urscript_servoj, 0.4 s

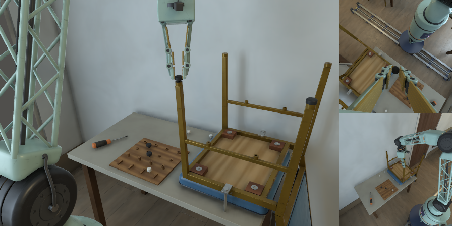R joints 44 17 105 -6 72 157, 426 -426 511, -23 7 -97, 31 95 0, 25. Torso joints 46. Base. Camera -447 -189 803, 87 -20 -44, -25 -97 -6
servoj([0.7606, 0.2900, 1.8241, -0.1116, 1.2504, 2.7419])
rq_move(219)
set_torso([0.046])
set_base([0.000, 0.000, 0.0000])

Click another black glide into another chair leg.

servoj([0.7606, 0.2930, 1.8283, -0.1115, 1.2441, 2.7425])
rq_move(255)
